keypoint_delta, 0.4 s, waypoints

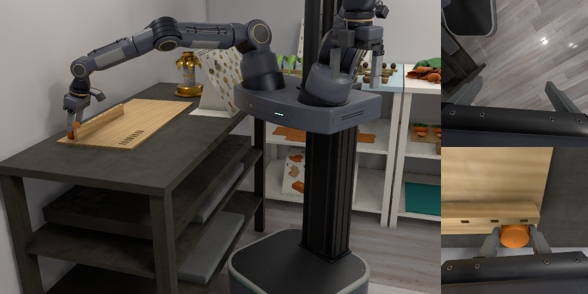R -543 526 1640, -29 96 6, -22 0 -98, 48. L 305 253 1101, 0 100 0, 54 0 -84, 110. Base. Camera 581, -1 35 94, 100 3 0

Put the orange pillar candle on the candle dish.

R499501501500500495502500507 L500500500 B500500500
